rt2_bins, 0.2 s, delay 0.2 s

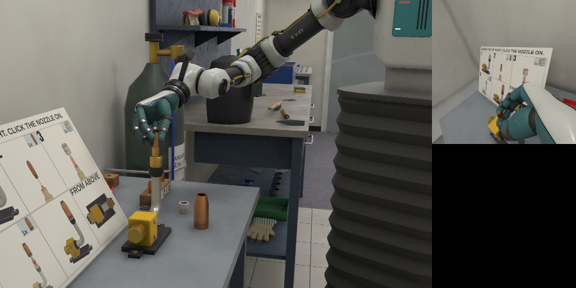R 483 -382 1034, 45 65 -62, 82 -57 0, 3, tips 14 39 124, 23 57 126, 5 57 125, -10 40 61, -21 39 55. Base. Camera 1182 363 1256, -75 -62 -23, -64 77 2

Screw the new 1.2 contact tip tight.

0 127 129 128 127 128 91 255 128 129 127 128 128 128 128 127 128 128 128 127 128 129 127 128 128 128
